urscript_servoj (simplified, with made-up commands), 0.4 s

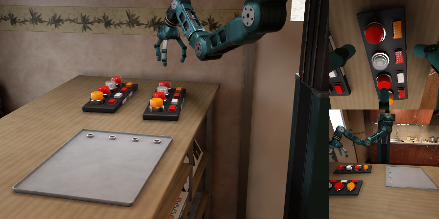R joints 66 59 69 13 -89 164, 345 -544 1014, 0 0 -100, -69 72 0, 100, tips 0 -58 152, 51 29 153, -50 29 152. Torso joints 626. Base. Camera 390 1317 1405, -1 -95 -31, -100 2 -1
servoj([1.1593, 1.0246, 1.2006, 0.2267, -1.5595, 2.8650])
rq_move(83)
set_thumb([0.000, -0.058, 0.152])
set_index([0.051, 0.029, 0.153])
set_middle([-0.050, 0.029, 0.152])
set_torso([0.626])
set_base([0.000, 0.000, 0.0000])

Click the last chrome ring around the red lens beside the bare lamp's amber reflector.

servoj([1.1596, 1.0299, 1.1979, 0.2286, -1.5673, 2.8609])
rq_move(82)
set_index([0.051, 0.030, 0.152])
set_middle([-0.051, 0.029, 0.152])
